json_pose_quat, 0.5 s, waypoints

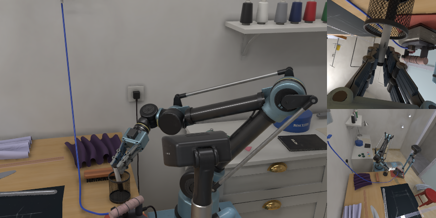R 213 330 947, -66 60 -45, -67 -74 -1, 16. Camera -948 436 1636, 90 -21 -37, -22 -97 1
{"arm": {"position": [0.213, 0.330, 0.947], "rotation": [0.190, -0.795, 0.303, 0.490], "gripper": 0.016}}

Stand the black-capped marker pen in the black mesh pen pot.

{"arm": {"position": [0.217, 0.327, 0.923], "rotation": [0.189, -0.797, 0.303, 0.488], "gripper": 0.000}}
